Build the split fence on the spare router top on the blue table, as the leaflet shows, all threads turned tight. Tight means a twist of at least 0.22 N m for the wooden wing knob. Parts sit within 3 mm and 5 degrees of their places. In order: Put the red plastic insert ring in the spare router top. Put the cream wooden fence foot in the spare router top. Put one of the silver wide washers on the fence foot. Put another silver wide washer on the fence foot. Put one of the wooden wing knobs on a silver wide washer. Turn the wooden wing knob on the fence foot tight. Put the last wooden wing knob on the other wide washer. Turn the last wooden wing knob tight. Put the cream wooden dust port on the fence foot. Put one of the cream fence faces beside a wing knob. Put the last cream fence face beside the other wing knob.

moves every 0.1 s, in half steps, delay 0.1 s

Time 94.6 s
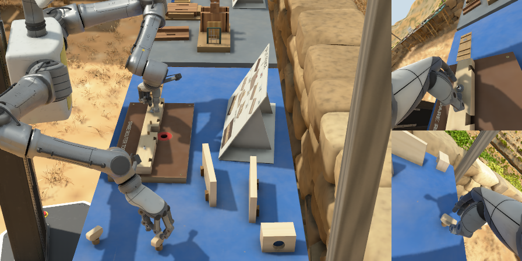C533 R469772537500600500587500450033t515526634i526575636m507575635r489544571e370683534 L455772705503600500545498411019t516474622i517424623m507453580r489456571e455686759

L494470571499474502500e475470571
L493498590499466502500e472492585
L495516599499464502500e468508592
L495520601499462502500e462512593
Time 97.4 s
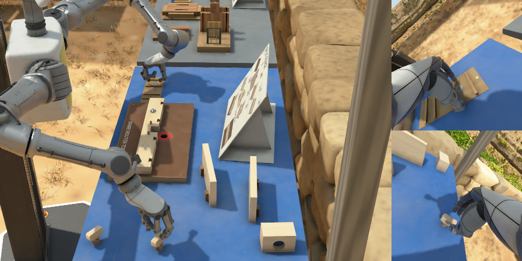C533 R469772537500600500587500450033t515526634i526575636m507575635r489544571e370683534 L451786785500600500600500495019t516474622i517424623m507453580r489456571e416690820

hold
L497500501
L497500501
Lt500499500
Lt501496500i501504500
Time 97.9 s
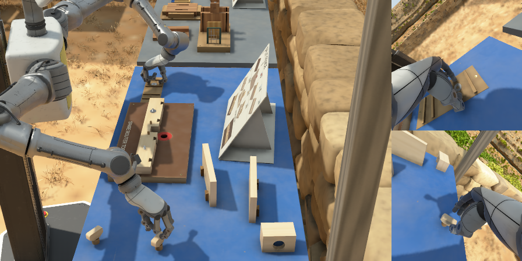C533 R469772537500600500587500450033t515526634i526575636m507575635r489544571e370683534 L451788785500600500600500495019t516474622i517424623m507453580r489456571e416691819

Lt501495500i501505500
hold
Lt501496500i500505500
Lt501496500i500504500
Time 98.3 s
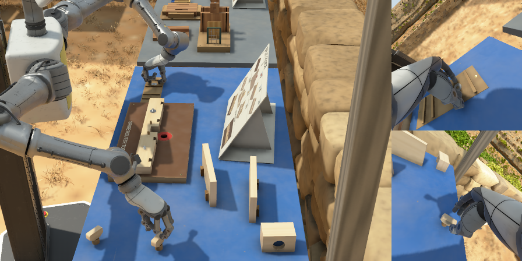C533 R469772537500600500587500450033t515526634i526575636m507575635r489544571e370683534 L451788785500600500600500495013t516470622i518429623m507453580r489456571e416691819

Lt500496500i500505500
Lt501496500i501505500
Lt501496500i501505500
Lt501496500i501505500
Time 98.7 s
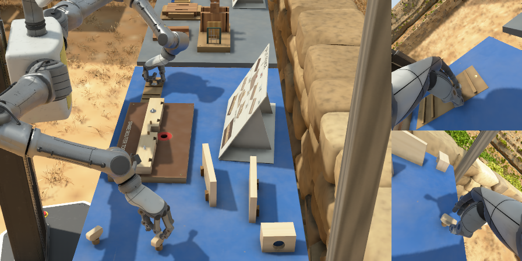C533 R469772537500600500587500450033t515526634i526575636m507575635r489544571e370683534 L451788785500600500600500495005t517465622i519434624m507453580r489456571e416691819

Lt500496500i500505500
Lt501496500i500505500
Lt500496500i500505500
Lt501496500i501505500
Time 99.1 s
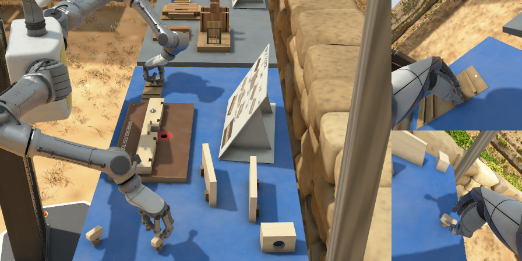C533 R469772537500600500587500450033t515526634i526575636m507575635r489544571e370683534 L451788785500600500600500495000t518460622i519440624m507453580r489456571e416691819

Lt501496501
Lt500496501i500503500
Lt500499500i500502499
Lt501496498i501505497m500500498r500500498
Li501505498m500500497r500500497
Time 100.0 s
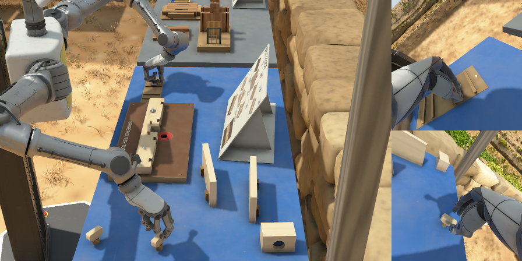C533 R469772537500600500587500450033t515526634i526575636m507575635r489544571e370683534 L451788785500600500600500495000t518457622i520444624m507453577r489456568e416691819

Lt497516500i497482500
Li498488500m500500502
hold
hold
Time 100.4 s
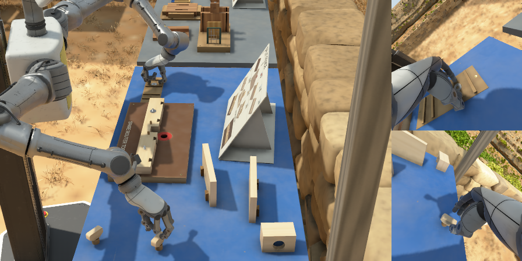C533 R469772537500600500587500450033t515526634i526575636m507575635r489544571e370683534 L451788785500600500600500495018t516473622i517425624m507453580r489456571e416691819

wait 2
L496504499
L494508498
L494508498
hold
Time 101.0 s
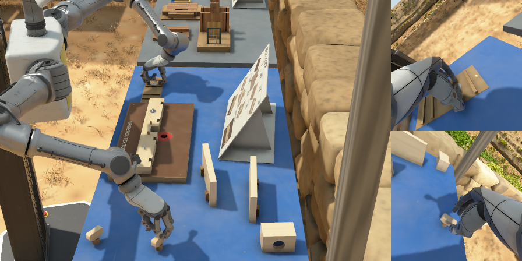C533 R469772537500600500587500450033t515526634i526575636m507575635r489544571e370683534 L451789785500600500600500495019t516474622i517425623m507453580r489456571e416692819

hold
hold
Lt500497500i500502501
Lt501495500i501504501
hold
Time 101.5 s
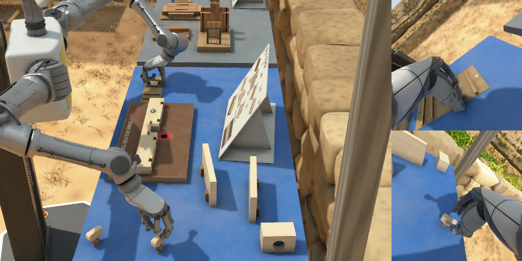C533 R469772537500600500587500450033t515526634i526575636m507575635r489544571e370683534 L450789785499600500600501495017t516473622i518426623m507453580r489456571e416692819

Lt500496500i500504500
Lt501496500i500504500
Lt501496500i500504500
Lt501496500
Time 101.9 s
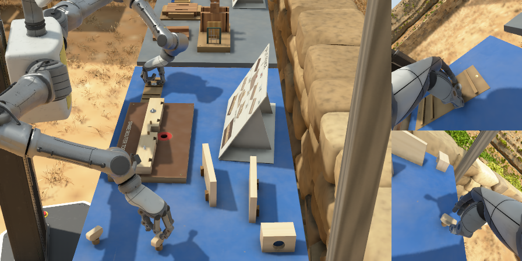C533 R469772537500600500587500450033t515526634i526575636m507575635r489544571e370683534 L450789785499600500600501495009t517467622i518430623m507453580r489456571e416692819

Lt500496500i500504501
Lt500496500
Lt500499500i500500501
Lt500497499i500502499m500500498r500500498
Lt500496498i500503498m500500496r500500497
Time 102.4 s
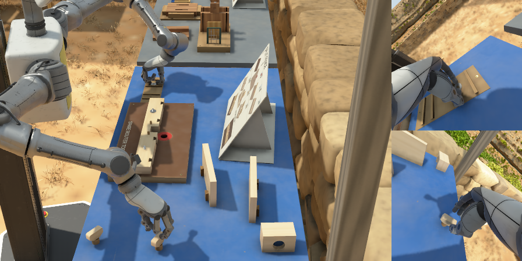C533 R469772537500600500587500450033t515526634i526575636m507575635r489544571e370683534 L450789785500600500600500495006t517465623i518432623m507453580r489456571e416692819

Lt501495498i501505498r500500497
Li501505499m500500497r500500497
Lm500500497r500500497
Lt500495499m500500497r500500497
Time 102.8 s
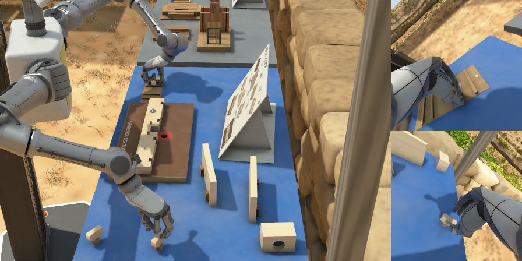C533 R469772537500600500587500450033t515526634i526575636m507575635r489544571e370683534 L450789785500600500600500495006t517465622i518432623m507453576r489456568e416692819

Lt500495499m500500497r500500497
L499498502t500495499m500500497r500499497
L499490502
L499476502m500499497r500499498
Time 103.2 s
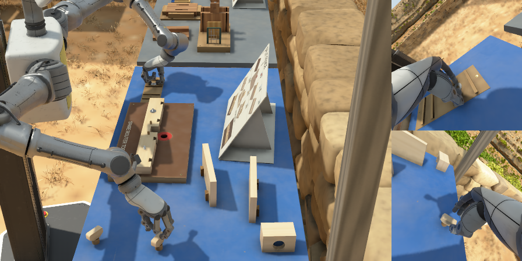C533 R469772537500600500587500450033t515526634i526575636m507575635r489544571e370683534 L450789785500600500600500495006t517464622i518432623m507453572r489456564e416692819

L499458502t500497499i500503499m500499499e493472500
L497446498m500500501r500500501
L497438493
L499440477499494502500m500500502r500500502
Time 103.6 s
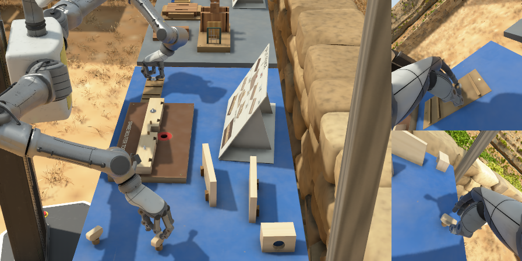C533 R469772537500600500587500450033t515526634i526575636m507575635r489544571e370683534 L450781785500600500600500495006t517464622i518432624m507452570r489455562e414687820

L498448450499488502500m500500502
L499464421500484500500t500496499i500504499e530482475
L500478402500480500500m499500500e539486469
L498488394499476502500t500495499i501505498m500500499e545490463
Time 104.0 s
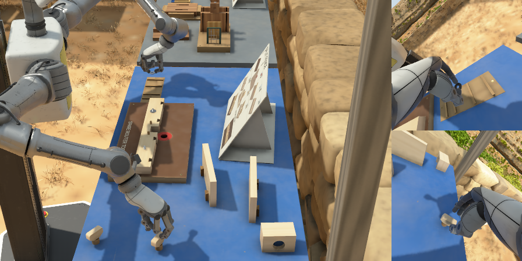C533 R469772537500600500587500450033t515526634i526575636m507575635r489544571e370683534 L450771775500600500600500502006t517464622i518432624m507452573r489455564e416682818

L498492391499476502500t500494498i501506497m500500498r500500499
L498492391499476502500m500500498r500500498
L498492391497476501500e548502455
L498492391497476501500i501506498m500499498r500499499e545496453
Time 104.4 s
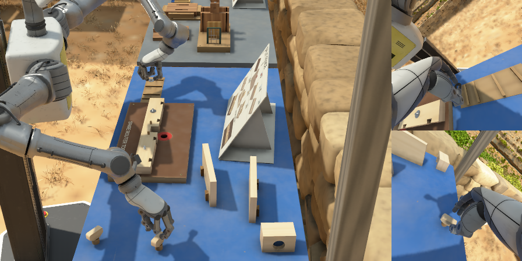C533 R469772537500600500587500450033t515526634i526575636m507575635r489544571e370683534 L451768752499600501598500519006t517464623i518432624m507452571r489455563e425680810

L497490388498476499500e544496450
L497490388498476499500e544500448
L499490390497476501500e543500445
L499492390497476501500e542500444
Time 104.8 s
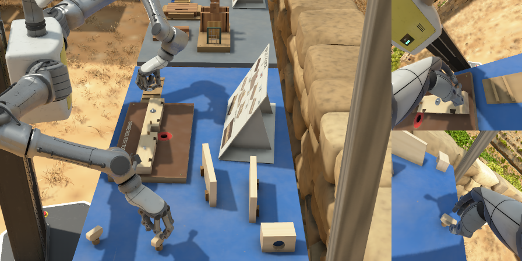C533 R469772537500600500587500450033t515526634i526575636m507575635r489544571e370683534 L451767729499600502594500535006t517464623i518432624m507451569r489454562e435679799

L499492390496476499500e539498440
L497492388496474499500e537496436
L497492388498474499500e535496432
L498492391498476499500e533496428
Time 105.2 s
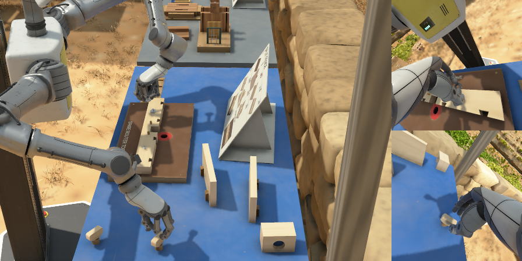C533 R469772537500600500587500450033t515526634i526575636m507575635r489544571e370683534 L451765705499600501586500551006t517464623i518432624m507451569r489454562e444678786

L498490391498476499500e529492427
L499490390497476498500e525490425
L497490388497476498500e523488418
L499492390497476501500e519488413
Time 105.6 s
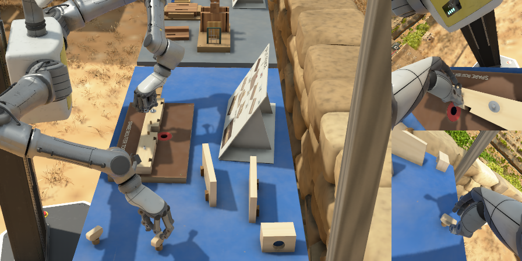C533 R469772537500600500587500450033t515526634i526575636m507575635r489544571e370683534 L451763682499600502576500565006t517464623i518432624m507451569r489454562e450675770

L499490390497476501500e514486410
L499492390498476499500e510486409
L498494391497476498500e505486409
L497508406497478498500
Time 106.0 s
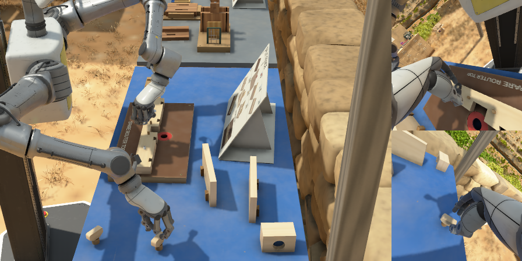C533 R469772537500600500587500450033t515526634i526575636m507575635r489544571e370683534 L452762659498600502564500577006t517464623i518432624m507451569r489454562e453672751

L500530434497484498500
L499544463498492499500
L497544486
L498532499
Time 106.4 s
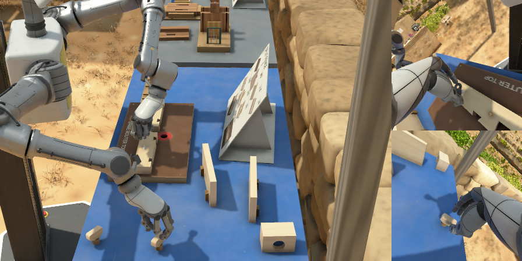C533 R469772537500600500587500450033t515526634i526575636m507575635r489544571e370683534 L452767644498600502555500584006t517464623i518432624m507451569r489454562e454673737

L499514502t500495499
Lt500497499i501505498m500501501r500501501
Lm500501503
Lt500496499i501504498r500501502
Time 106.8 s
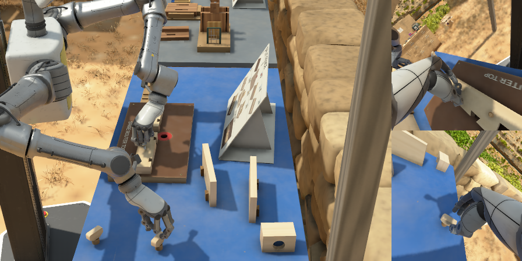C533 R469772537500600500587500450033t515526634i526575636m507575635r489544571e370683534 L452771644498600501555500584006t517465623i518432624m507452570r489454563e455676736

L500502500498500499500t500496499e499498494
L502508497496500499500
L502508497
hold
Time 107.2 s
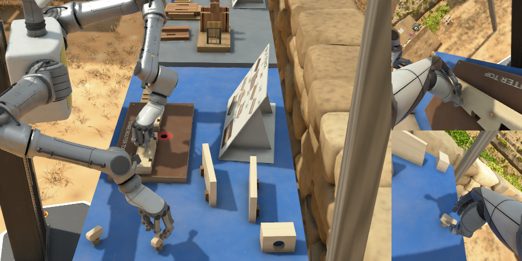C533 R469772537500600500587500450033t515526634i526575636m507575635r489544571e370683534 L452772643499600500555501584006t517465623i519433623m507452572r489455564e455676736

L497504501
L496508502
L496512502
L497512501
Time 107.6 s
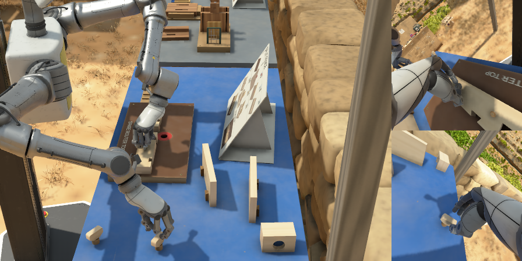C533 R469772537500600500587500450033t515526634i526575636m507575635r489544571e370683534 L452773643498600499555502584006t517465623i519433623m507452572r489455564e455677736

L497510501
hold
hold
hold
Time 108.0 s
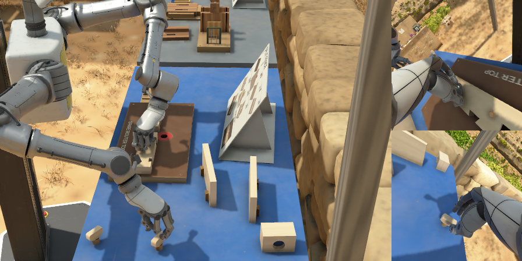C533 R469772537500600500587500450033t515526634i526575636m507575635r489544571e370683534 L452776643498600499555502584006t517465623i519433623m507452572r489455564e456679735

R499508504 L499496502t500498499i500502499
R503518507 Lt500499500i500501500
R503524507 Lt500501500i500499500
R499526502
